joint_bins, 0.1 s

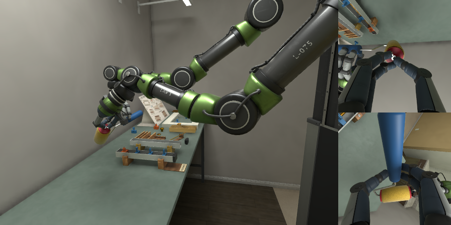R joints 17 47 54 6 -104 -140, 646 -315 281, -37 61 -70, -42 55 72, 22, tips 0 -20 144, 12 19 147, -12 18 147. L joints -34 33 76 -29 -69 -81, 699 -179 298, 41 -56 -72, 69 70 -15, 0, tips 0 7 143, 12 -12 147, -12 -2 143. Torso joints 802. Base. Camera 470 563 507, -3 -97 -23, -100 4 -4

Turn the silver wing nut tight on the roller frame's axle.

128 128 128 128 128 128 14 128 128 128 128 128 128 128 128 128 128 128 128 128 128 128 0 128 129 128 128 126 127 128 127 128 128 128 128 128
